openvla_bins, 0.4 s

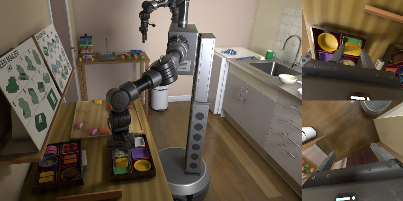R -58 -533 2039, -2 90 43, -11 43 -90, 110. L -126 255 990, -2 90 44, -98 6 -17, 51. Base. Camera 753, 2 -90 -43

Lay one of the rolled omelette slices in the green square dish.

128 128 128 128 128 128 255 129 134 131 128 128 128 116 128 128 128
